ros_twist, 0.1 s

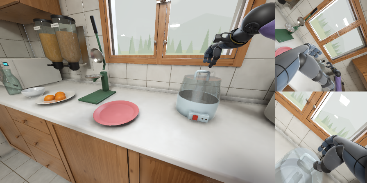R 513 -558 289, 34 -17 -92, 73 -57 38, 34, tips 17 16 105, 26 65 106, 7 65 106. L 449 42 492, -32 -94 9, -91 33 25, 83, tips 17 11 104, 26 -92 107, 7 -92 107. Camera 227 -40 318, 85 -39 -36, -42 -91 0

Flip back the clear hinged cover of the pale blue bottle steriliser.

right_twist: {linear: {x: 0.041, y: -0.016, z: -0.072}, angular: {x: 0.00, y: 0.00, z: 0.00}}
right_gripper: {position: 0.034}
right_thumb: {thumb_x: 0.000, thumb_y: 0.000, thumb_z: 0.000}
right_index: {index_x: 0.000, index_y: 0.000, index_z: 0.000}
right_middle: {middle_x: 0.000, middle_y: 0.000, middle_z: 0.000}
left_twist: {linear: {x: 0.000, y: 0.000, z: 0.000}, angular: {x: 0.00, y: 0.00, z: 0.00}}
left_gripper: {position: 0.083}
left_thumb: {thumb_x: 0.000, thumb_y: 0.000, thumb_z: 0.000}
left_index: {index_x: 0.000, index_y: 0.000, index_z: 0.000}
left_middle: {middle_x: 0.000, middle_y: 0.000, middle_z: 0.000}
